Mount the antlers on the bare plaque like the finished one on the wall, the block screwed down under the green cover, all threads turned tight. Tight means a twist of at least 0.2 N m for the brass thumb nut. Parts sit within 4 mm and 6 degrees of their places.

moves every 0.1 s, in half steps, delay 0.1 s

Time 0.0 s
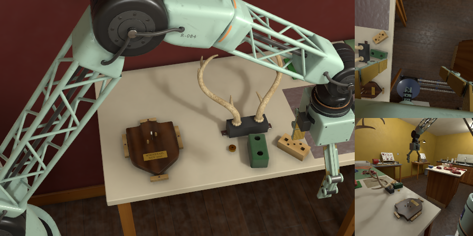C548 R578754432500600500518500402176e475616413

hold
B500500506
B500500520
B500500538
B500500554
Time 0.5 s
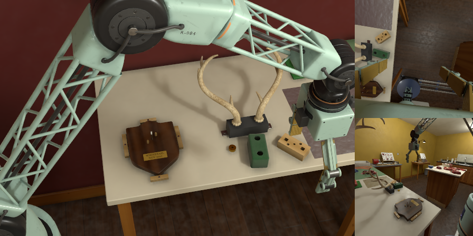C548 R576754442500600501523501403176e474616418

B500500563
B500500563
B500500555
B500500541
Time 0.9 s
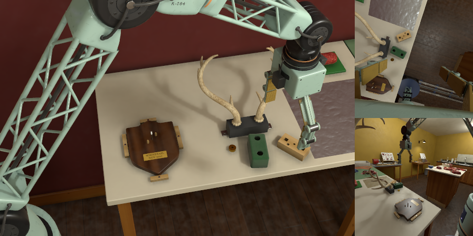C548 R565754477500600499540499408176e468616435

B500500522
hold
hold
hold
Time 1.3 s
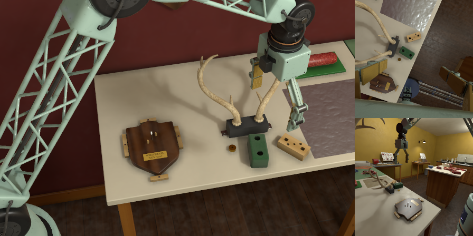C548 R562754484500600499543499410176e467616439

hold
hold
R511518508500512500460
R524538515500528500460
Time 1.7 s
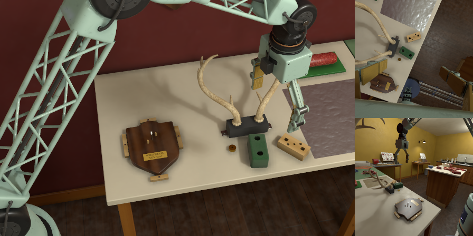C548 R562755484500600500541500409176e468616439

R541564526500544500460
R549578532500554500460
R555588539501560498460
R560594540501564498460
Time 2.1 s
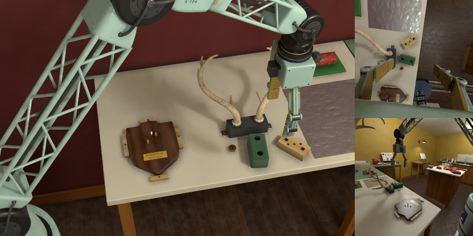C548 R572770490499600499505499400136e480628446

R558592539501566496460
R558592539501566496460
R555590537501562496460
R551590531501560496467
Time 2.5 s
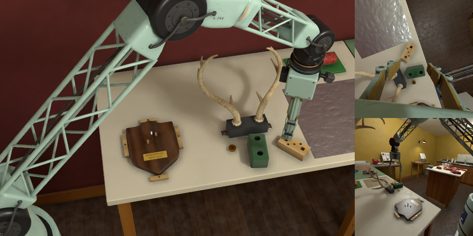C548 R583788498498600498460498409084e494644454

R539582525502548494500
R527570518504536495500
R513550510504518495500
R506536502
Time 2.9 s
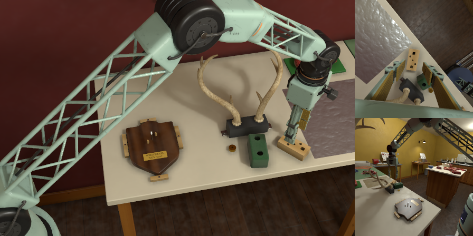C548 R589803502498600499436498423066e502656458

R500518500
hold
hold
hold
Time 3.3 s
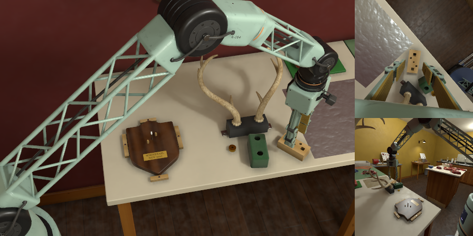C548 R589806502499600500437499423066e502656458

hold
R500500500500502500500
hold
hold
R503516500
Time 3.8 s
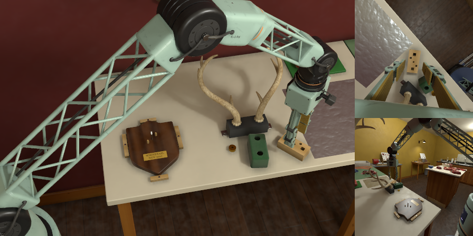C548 R589806502500600500436500423066e502656458

R506532499
R504542501
R500536500
R500528500
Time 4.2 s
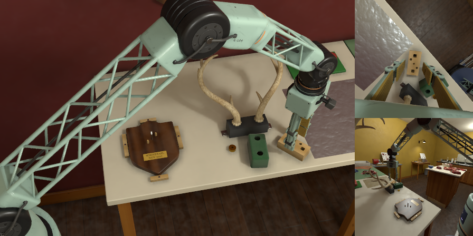C548 R590812502499600500436499423066e504660459

R500528500
R500528500
R500526500
R500516500
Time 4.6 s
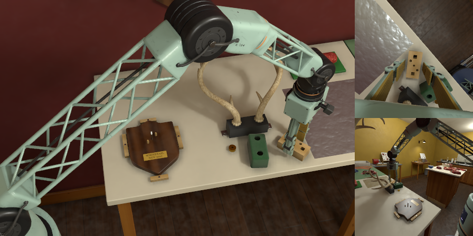C548 R590818502499600500436499423066e506663460

hold
hold
hold
hold
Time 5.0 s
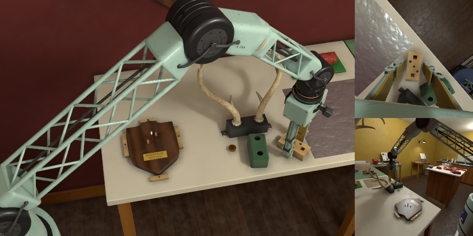C548 R590819502500600500436500423066e506663460

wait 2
R500500500500500500460
R500500500500500500460
R500500500500500500460
R500500500500500500460
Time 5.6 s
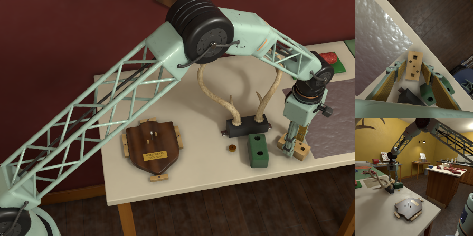C548 R590819502500600500436500423048e506663460

R500500500500500500460
R500500500500500500490
R500500500500500500490
R500500500500500500490
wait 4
R500474500500498500500
R494448498500494500500
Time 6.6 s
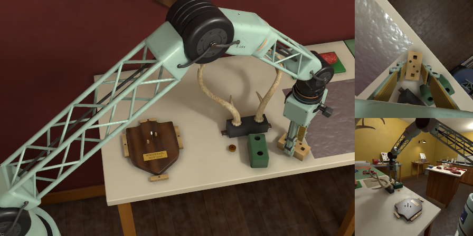C548 R590819502499600500436500423047e506662460

R472424497500488500500
R448426496500482500500
R414440495499478502500
R388460493499476502500
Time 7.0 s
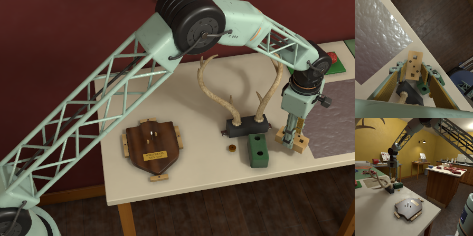C548 R583805501501600501444501417047e495648457

R371482495498476503500
R367488497496476505500
R366490501498474506500
R366492504498474506500
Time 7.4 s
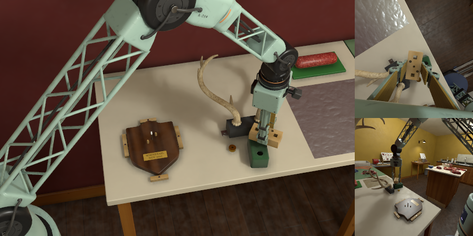C548 R557801500503600501459502409047e480632457

R366490509498474506500
R367492510498474506500
R367490510498474506500
R368490513498474506500
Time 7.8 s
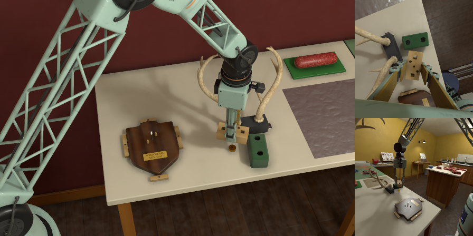C548 R530799502503600500477501403047e464622458

R366490514498474506500
R368492516498474506500
R368492518499474504500
R369492521499474504500
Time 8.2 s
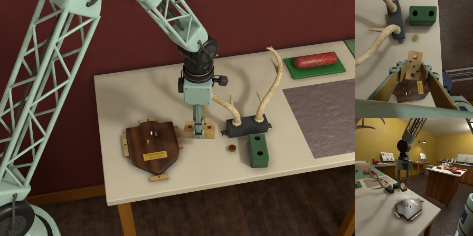C548 R502797504503600500495500400047e449614460

R371494525500474507500
R380496527500476507500
R396508524500480507500
R418520519501484506500
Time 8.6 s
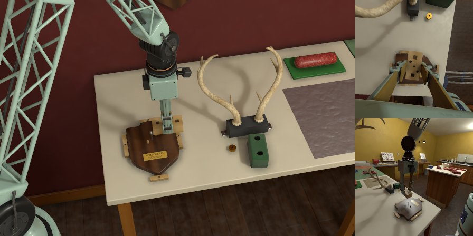C548 R477795509502600500513499401047e435610463

R450530513501490506500
R480530507
R496520502
R500510500
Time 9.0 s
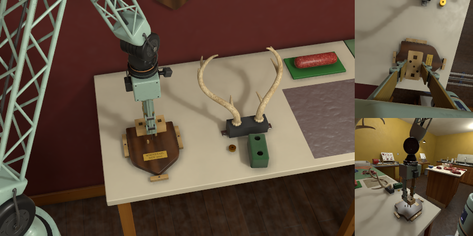C548 R468801511501600499519499402047e435612468

hold
R502500501
hold
hold
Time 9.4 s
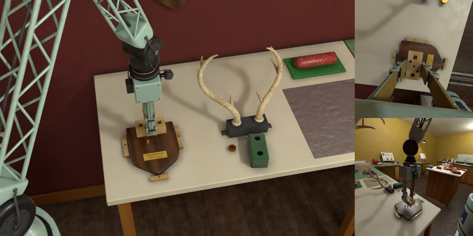C548 R468801511500600500519500402047e435612468

hold
R500502500
R500504500
R502508501
R500510500
R500512500
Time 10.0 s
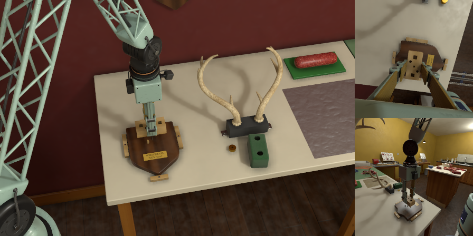C548 R468803512500600500519500402047e436613469

R500512500
R500512500
R500512500
R500512500
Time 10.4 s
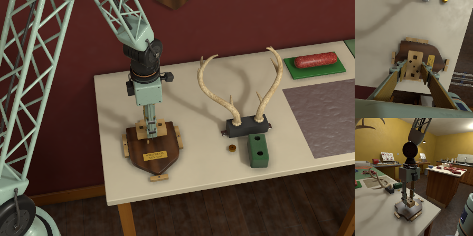C548 R468805511500600500519500402047e437614471

R500512500
R500510500
R500510500
R500510500
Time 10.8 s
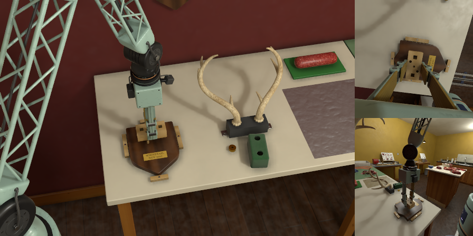C548 R468808512500600500519500402047e439616473

R500512500
R500512500
R500512500
R500512500
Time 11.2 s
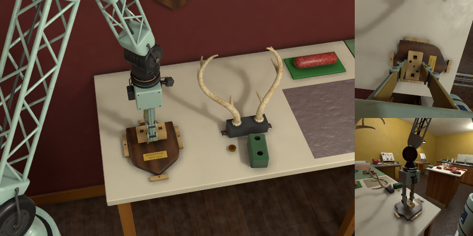C548 R468810512500600500519500402047e440617474

R500512500
R500512500
R500510500
R500510500
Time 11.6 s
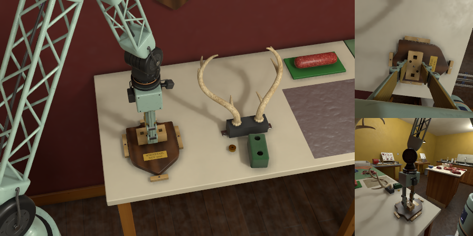C548 R468813511500600500519500402047e441619476

R500508500
hold
hold
hold
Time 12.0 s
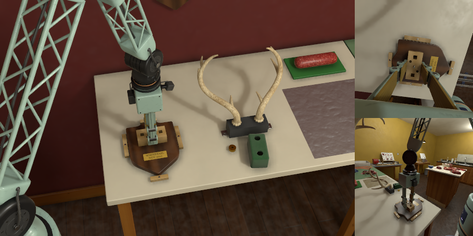C548 R468814511500600500519500402047e442620477

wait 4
R500500500500500500511
hold
R501500498
hold
hold
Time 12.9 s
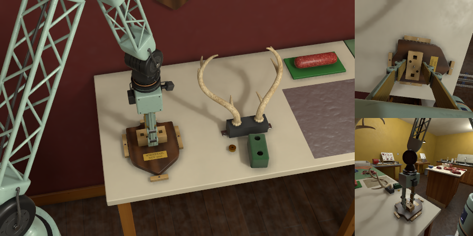C548 R468814511500600500519500402059e442620477

hold
R500478500
R502458501
R513446500500496500500
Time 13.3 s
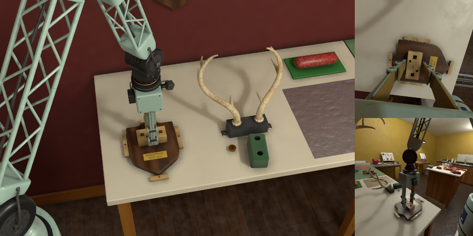C548 R468810511500600500519500402059e440617474

R530454497500492500500
R563468493500484500500
R591478489500480500500
R615492487499476502500
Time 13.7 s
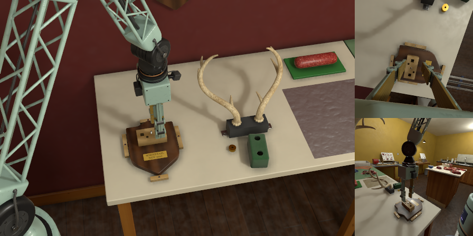C548 R480802510500600501529501404059e442614467

R622498484498476499500
R625500484500474497500
R626502482500474497500
R626502482498474496500
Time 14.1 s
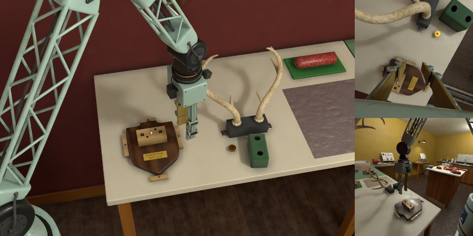C548 R505802507498600501546501411059e456619463

R625502484499476494500
R618504486499476494500
R611510486499478494500
R590522490499482494500
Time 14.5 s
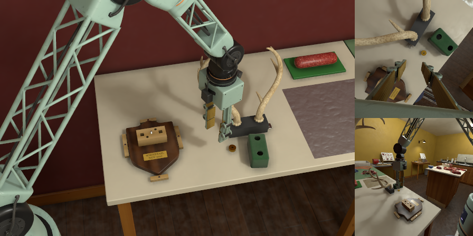C548 R529802504498600500560501420059e470626460

R564532491499488494500
R534536495499494494500
R514534498
R502520501
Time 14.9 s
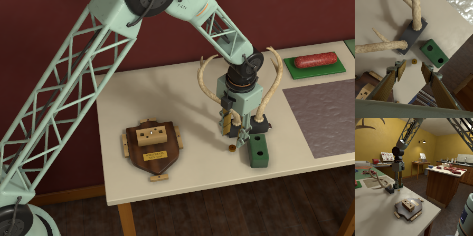C548 R538809503499600500565501424059e477633462

R500508500
hold
hold
hold
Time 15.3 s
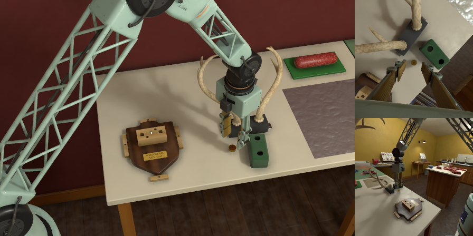C548 R538810503500600500565500424059e477633462

R497518500500500500484
R497536500
R499544502
R500534500
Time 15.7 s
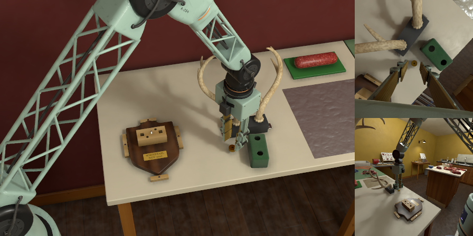C548 R538816503500600499565500424043e480636464

R500528500
R500526500
R500516500
R500504500
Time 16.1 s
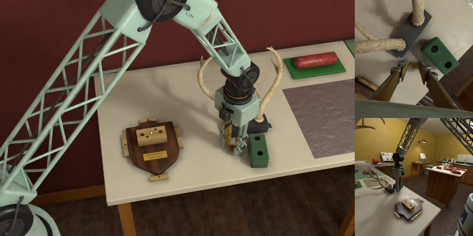C548 R538821503500600500565500424043e482639466

hold
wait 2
R500500500500498500460
R500500500500498500460
R500500500500500500460
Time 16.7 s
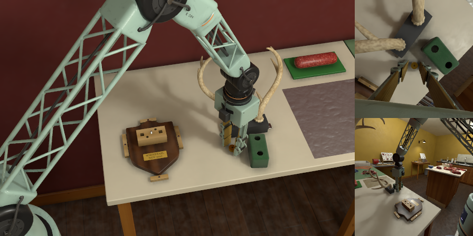C548 R538821503500600500565500424042e482639466

R500500500500500500463
hold
hold
hold
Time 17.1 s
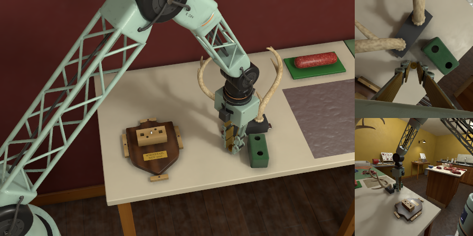C548 R538821503500600500565500424025e482639466

hold
R500478500500488500500
R497456500500474500500
R486440502500454500500
R475444504500440500500
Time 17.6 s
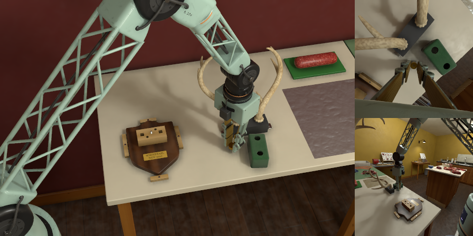C548 R537813503501600500578500437025e478634463

R461450505499432502500
R451458505499432502500
R444472508499432502500
R440480507499432502500
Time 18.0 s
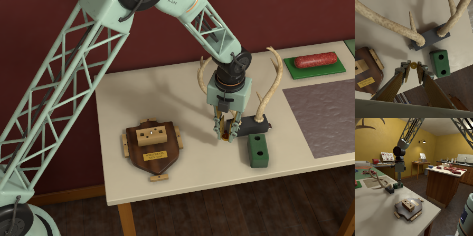C548 R529805504501600500597499476025e468626461

R437486507499432502500
R434488508499432504500
R434490508499432504500
R436492509500432503500
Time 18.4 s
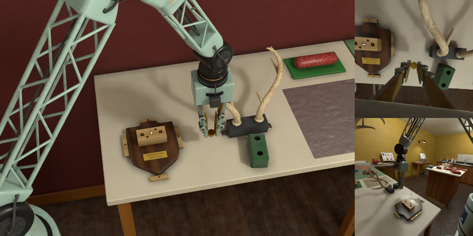C548 R516802506501600500597499525025e460621462

R436492509499432502500
R434490508499432502500
R434492508499434502500
R435490506499432504500
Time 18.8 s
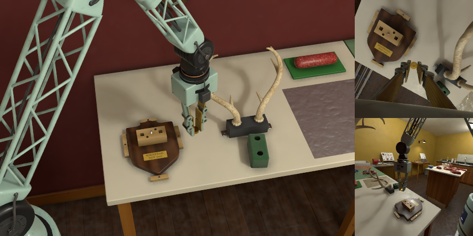C548 R502801508501600500573499568025e452617463

R436492509499432504500
R436492509499432504500
R434492508500432503500
R435492506500432503500
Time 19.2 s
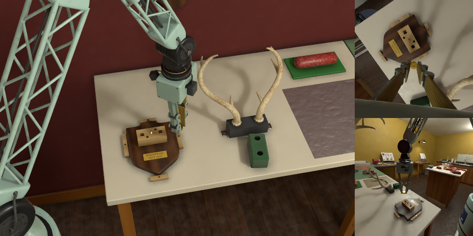C548 R489799509501600500532500595025e444614464

R434494508500432503500
R436498509500434503500
R437506507499436502500
R442516507500442503500
